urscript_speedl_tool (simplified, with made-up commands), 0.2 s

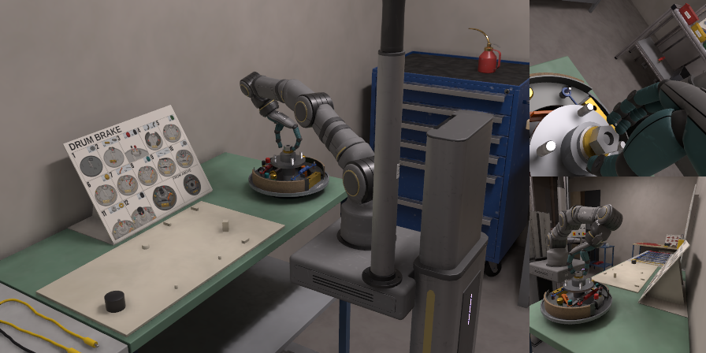R 49 684 1891, 0 100 0, 91 0 -41, 36, tips 14 15 105, 20 63 105, 6 63 106. Base. Camera 1689, -1 38 92, 100 3 0

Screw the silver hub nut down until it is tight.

speedl(in_tool([0.000, 0.000, 0.000, 0.00, 0.00, -0.04]), a=5)
rq_move(145)
set_thumb([0.000, 0.000, 0.000])
set_index([0.000, -0.008, 0.000])
set_middle([0.000, 0.000, 0.000])
set_base([0.000, 0.000, 0.00])
